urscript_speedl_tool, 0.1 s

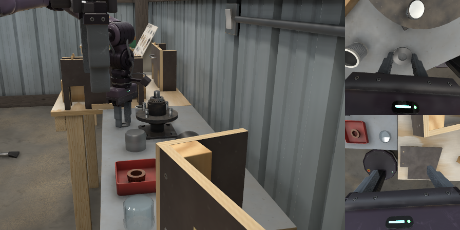R -98 82 426, 0 100 0, 31 0 -95, 110. L -161 369 1058, 0 100 0, -45 0 -89, 41. Base. Camera 382, 0 31 95, 100 -1 0

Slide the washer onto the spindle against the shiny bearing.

speedl(in_tool([0.003, 0.000, 0.001, 0.00, 0.00, 0.00]), a=5) # right
rq_move(0) # right
speedl(in_tool([0.009, -0.004, -0.080, 0.00, 0.00, -0.17]), a=5) # left
rq_move(180) # left
set_base([0.000, 0.000, 0.00])
